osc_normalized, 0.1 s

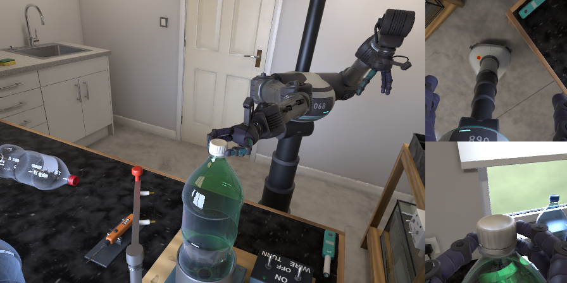R 479 -545 385, 52 -85 0, -85 -52 0, 24, tips 0 -17 95, 8 19 96, -8 17 96. L 324 -35 416, 0 0 -100, 0 -100 0, 83, tips 0 50 96, 8 -49 97, -8 -49 97. Camera 864 -734 615, -81 36 -45, 37 93 8

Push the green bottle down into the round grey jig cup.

[-0.003, -0.004, 0.000, 0.002, 0.004, 0.098, 0.78, 0.000, 0.000, 0.000, 0.000, 0.000, 0.000, 0.000, 0.000, 0.000, 0.000, 0.000, 0.000, 0.000, 0.000, 0.000, -1.00, 0.000, 0.000, 0.000, 0.000, 0.000, 0.000, 0.000, 0.000, 0.000]
